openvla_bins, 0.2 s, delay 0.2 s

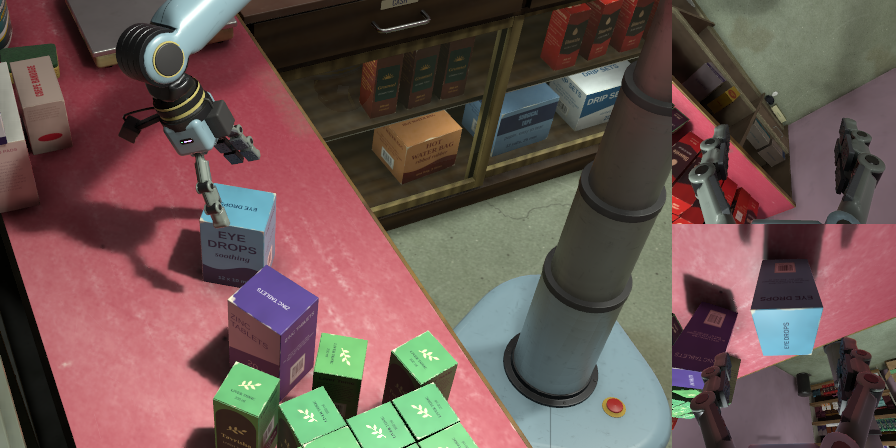R -135 -43 1247, 36 69 63, 16 -71 69, 104. L 641 225 921, -6 68 73, 99 16 -6, 104. Camera 1047, 6 -68 -73

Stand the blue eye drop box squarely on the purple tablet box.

131 136 140 128 128 128 255 128 128 128 128 128 128 255
